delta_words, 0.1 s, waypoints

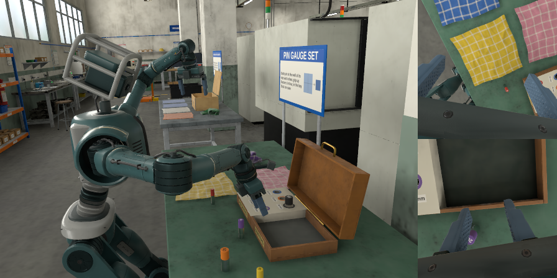R 147 504 980, 34 93 10, 26 0 -96, 45. L -77 180 1525, 9 98 19, 90 0 -44, 110. Base. Camera 634, -1 26 97, 100 5 0

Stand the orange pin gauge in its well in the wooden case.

R left 58 up 3 near 74 tipleft 1 L right 0 B500500500
